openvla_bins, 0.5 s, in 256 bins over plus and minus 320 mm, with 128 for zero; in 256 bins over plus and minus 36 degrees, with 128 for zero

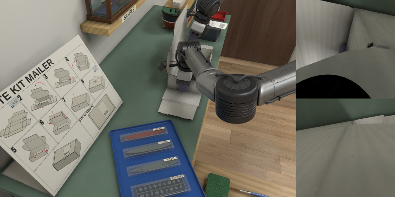R 200 -263 1111, -26 70 66, 32 -58 75, 1. L 148 -44 998, 0 75 66, 32 -63 71, 3. Base. Camera 1451, 0 -75 -66

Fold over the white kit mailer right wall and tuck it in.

148 91 140 75 125 126 151 128 117 118 128 128 128 9 128 128 128
